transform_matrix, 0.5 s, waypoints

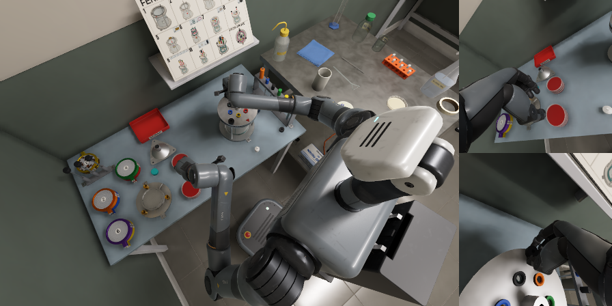R 639 -288 183, 1 -1 -100, 80 -60 1, 13, tips 20 32 123, 25 68 125, 6 55 121, -14 43 56. L 473 132 246, 1 1 -100, -100 -3 -1, 37, tips 17 -20 124, 26 -73 125, 6 -73 125, -13 -40 66. Base. Camera 176 231 1043, 27 -29 -92, -77 -64 -2
right matrix: 0.597 0.802 0.008 0.639 0.802 -0.597 -0.005 -0.288 0.001 0.010 -1.000 0.183; gripper: 0.013; thumb: 0.020 0.032 0.123; index: 0.025 0.068 0.125; middle: 0.006 0.055 0.121; ring: -0.014 0.043 0.056
left matrix: 0.030 -1.000 0.008 0.473 -0.999 -0.030 0.014 0.132 -0.014 -0.008 -1.000 0.246; gripper: 0.037; thumb: 0.017 -0.020 0.124; index: 0.026 -0.073 0.125; middle: 0.006 -0.073 0.125; ring: -0.013 -0.040 0.066
base: 0.000 0.000 0.000

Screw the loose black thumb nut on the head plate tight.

right matrix: 0.571 0.821 0.005 0.644 0.821 -0.571 -0.003 -0.284 0.000 0.005 -1.000 0.184; gripper: 0.015; thumb: 0.020 0.030 0.123; index: 0.025 0.069 0.125; middle: 0.006 0.056 0.121; ring: -0.013 0.043 0.057
left matrix: 0.030 -1.000 0.006 0.475 -0.999 -0.030 0.013 0.134 -0.013 -0.007 -1.000 0.245; index: 0.026 -0.074 0.125; ring: -0.013 -0.040 0.067
base: 0.000 0.000 0.001
